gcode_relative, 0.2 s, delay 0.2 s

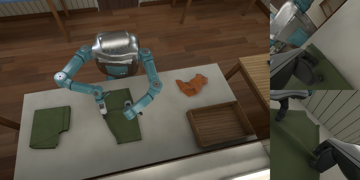R 582 -56 16, 0 0 -100, 97 25 0, 18, tips 16 35 122, 21 66 124, 4 69 124. L 533 130 17, 0 0 -100, 97 24 0, 42, tips 15 -20 124, 21 -76 125, 4 -77 125. Base. Camera 958 165 1208, -45 1 -89, -4 100 3

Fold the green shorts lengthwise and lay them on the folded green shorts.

T1 G91 G1 X0.0 Y0.0 Z0.0 A0.0 B0.0 C0.0 S23.7
T1 M100 (thumb) 0.7 -1.1 0.6
T1 M100 (index) 0.0 0.9 0.9
T1 M100 (middle) 0.0 1.0 0.3
T2 G91 G1 X0.0 Y0.0 Z0.0 A0.0 B0.0 C0.0 S62.6
T2 M100 (index) -0.1 -1.9 -0.5
